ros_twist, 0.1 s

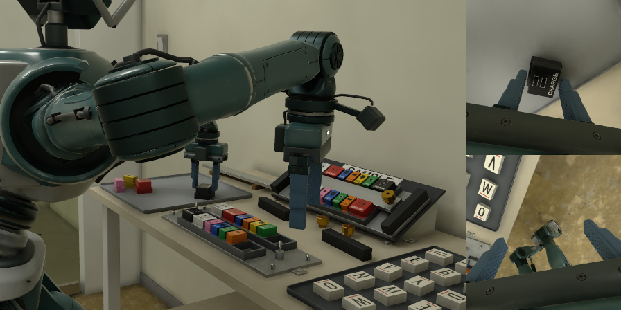R 370 -345 212, 0 0 -100, -52 -86 0, 110. L 392 454 41, -2 1 -100, 84 -54 -2, 47. Base. Camera 79 -1062 435, 24 95 -19, 97 -24 3

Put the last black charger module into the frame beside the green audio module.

right_twist: {linear: {x: 0.000, y: 0.000, z: 0.000}, angular: {x: 0.00, y: 0.00, z: 0.00}}
right_gripper: {position: 0.110}
left_twist: {linear: {x: 0.002, y: -0.006, z: -0.008}, angular: {x: 0.00, y: 0.00, z: 0.00}}
left_gripper: {position: 0.047}
cmd_vel: {linear: {x: 0.000, y: 0.000}, angular: {z: 0.00}}
